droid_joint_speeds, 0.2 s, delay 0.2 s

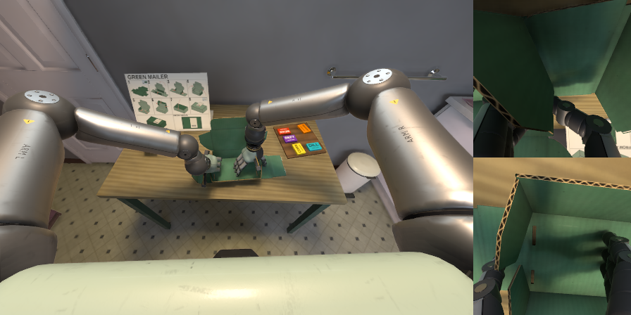R joints 96 15 -122 87 -60 7 60, 539 -82 823, -1 0 -100, -23 97 0, 125, tips 0 -70 147, 23 72 147, 0 73 147, -23 73 147. L joints 92 28 -124 112 -46 -44 65, 560 107 834, 58 -6 -81, 17 98 4, 0, tips 0 2 141, 23 -17 147, 0 -12 144, -23 -16 146. Torso joints 740. Base. Camera 129 -1 1458, 59 -2 -80, -3 -100 0

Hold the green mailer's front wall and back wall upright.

[0.17, 0.12, 0.19, 0.06, -0.26, 0.17, 0.36, 0.00, 0.000, -0.047, -0.032, 0.000, 0.036, -0.024, 0.000, 0.030, -0.024, 0.000, 0.036, -0.024, 0.00, 0.00, 0.00, -0.01, 0.01, 0.00, -0.01, 1.00, 0.000, 0.000, 0.000, 0.000, 0.007, -0.004, 0.000, 0.000, 0.000, 0.000, 0.000, 0.000, 0.001, 0.000, 0.000, 0.00]
